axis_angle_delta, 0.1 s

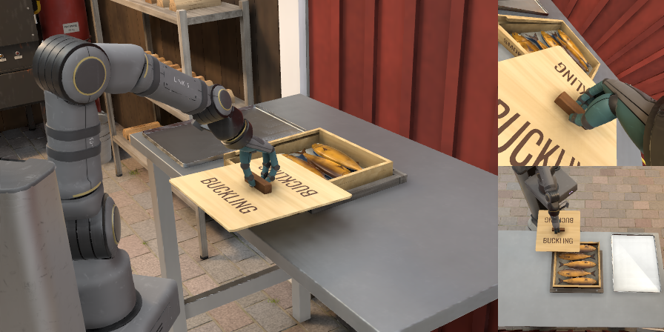R 409 -191 957, 1 3 -100, 74 -68 -2, 13, tips 13 27 104, 17 52 106, 3 52 105. Base. Camera -743 -543 1525, 87 28 -41, 28 -96 -5

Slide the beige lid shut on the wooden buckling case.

position: 0.3 7.1 0.2; rotation: 0.40 0.78 -0.48 0.3; gripper: 0.0; thumb: 0.1 1.6 -0.5; index: 0.0 -1.0 -0.4; middle: 0.0 -0.5 -0.2
base: 0.0 0.0 0.0
